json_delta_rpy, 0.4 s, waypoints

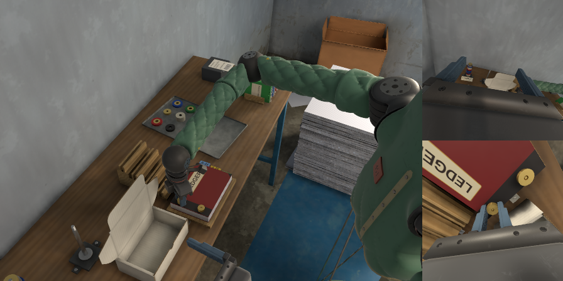R 707 -170 62, 0 0 -100, -55 83 0, 23. L 629 323 507, 88 -48 -7, -47 -88 12, 110. Base. Camera 543 626 1116, 5 -72 -69, -100 -6 -1

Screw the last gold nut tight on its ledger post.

{"right": {"position": {"x": 0.0, "y": 0.0, "z": -0.4}, "rotation": {"roll": -0.1, "pitch": 0.1, "yaw": -49.9}, "grip": 0.00}, "left": {"position": {"x": -0.1, "y": -0.2, "z": 0.1}}, "base": {"forward": 0.0, "left": 0.1, "turn_left": 0.0}}
